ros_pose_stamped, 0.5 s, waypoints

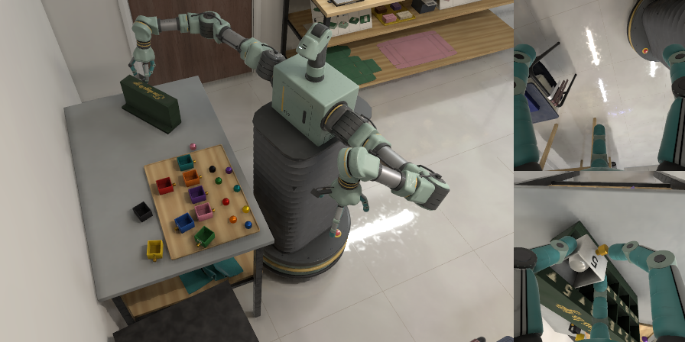R 366 -721 110, 22 5 -97, -67 74 -11, 44, tips 0 -37 147, 18 10 144, -27 17 147. L 300 426 310, 0 0 -100, 0 -100 0, 142, tips 0 82 147, 71 -41 147, -71 -41 147. Base. Camera 974 855 1467, -39 -48 -79, -78 62 1
right_pose: {position: {x: 0.3659, y: -0.7206, z: 0.1101}, orientation: {x: -0.364, y: 0.925, z: -0.017, w: 0.111}}
right_gripper: {position: 0.0439}
right_thumb: {thumb_x: 0.0000, thumb_y: -0.0373, thumb_z: 0.1466}
right_index: {index_x: 0.0177, index_y: 0.0101, index_z: 0.1439}
right_middle: {middle_x: -0.0271, middle_y: 0.0173, middle_z: 0.1466}
left_pose: {position: {x: 0.2998, y: 0.4261, z: 0.3096}, orientation: {x: 1.000, y: 0.000, z: -0.001, w: 0.001}}
left_gripper: {position: 0.1421}
left_thumb: {thumb_x: 0.0000, thumb_y: 0.0820, thumb_z: 0.1466}
left_index: {index_x: 0.0711, index_y: -0.0410, index_z: 0.1465}
left_middle: {middle_x: -0.0711, middle_y: -0.0410, middle_z: 0.1465}
base: {forward: 0.0000, left: 0.0000, turn_left: 0.000}

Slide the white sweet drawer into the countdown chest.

right_pose: {position: {x: 0.3824, y: -0.7159, z: 0.1061}, orientation: {x: -0.358, y: 0.911, z: -0.029, w: 0.203}}
right_gripper: {position: 0.0287}
right_thumb: {thumb_x: 0.0000, thumb_y: -0.0295, thumb_z: 0.1449}
right_index: {index_x: 0.0173, index_y: 0.0095, index_z: 0.1434}
right_middle: {middle_x: -0.0205, middle_y: 0.0075, middle_z: 0.1435}
left_pose: {position: {x: 0.2993, y: 0.4262, z: 0.3095}, orientation: {x: 1.000, y: 0.000, z: 0.000, w: 0.001}}
base: {forward: 0.0000, left: -0.0001, turn_left: 0.000}
